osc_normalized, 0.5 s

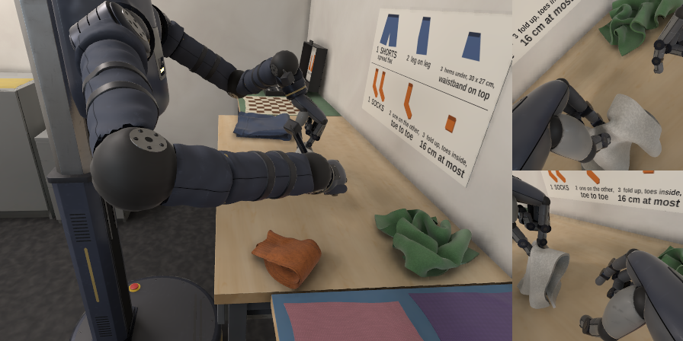R 480 -203 244, -12 69 -71, 95 30 13, 30, tips 15 16 124, 15 78 125, 6 44 74, -10 40 66, -21 39 60. L 498 -59 277, -17 -9 -98, -95 29 14, 0, tips 15 -32 124, 17 -49 125, 6 -45 63, -10 -43 56, -22 -42 51. Base. Camera 233 -888 624, 14 88 -45, 99 -14 4

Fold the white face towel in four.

[0.005, 0.035, 0.029, 0.155, 0.216, -0.247, 0.38, 0.000, 0.000, 0.000, 0.000, 0.000, 0.000, 0.000, 0.000, 0.000, 0.000, 0.000, 0.000, 0.000, 0.000, 0.000, -0.016, 0.014, 0.071, -0.043, -0.134, -0.002, 1.00, 0.000, 0.000, 0.000, 0.000, 0.000, 0.000, 0.000, 0.000, 0.000, 0.000, 0.000, 0.000, 0.000, 0.000, 0.000, 0.000, 0.000, 0.000]
